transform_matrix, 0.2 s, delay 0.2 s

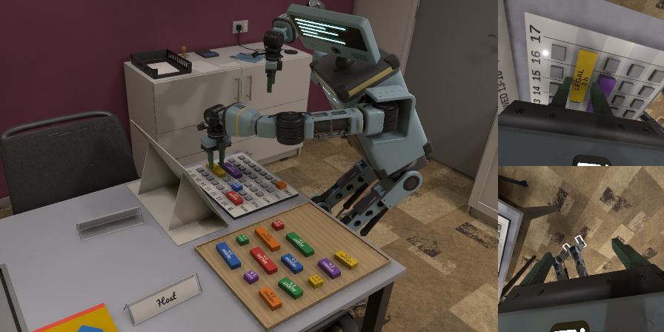R 335 -333 229, 0 1 -100, -35 -94 -1, 110. L 635 48 51, -1 1 -100, -91 -41 0, 37. Base. Camera 839 1611 945, -18 -85 -50, -98 19 4
right matrix: 0.938 -0.347 -0.004 0.335 -0.347 -0.938 0.009 -0.333 -0.007 -0.007 -1.000 0.229; gripper: 0.110
left matrix: 0.411 -0.912 -0.008 0.635 -0.912 -0.411 0.009 0.048 -0.011 0.004 -1.000 0.051; gripper: 0.037
base: 0.000 0.000 0.000

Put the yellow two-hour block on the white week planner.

right matrix: 0.938 -0.347 -0.004 0.334 -0.347 -0.938 0.008 -0.333 -0.007 -0.006 -1.000 0.229
left matrix: 0.419 -0.908 -0.008 0.597 -0.908 -0.419 0.000 0.116 -0.003 0.007 -1.000 0.071; gripper: 0.048
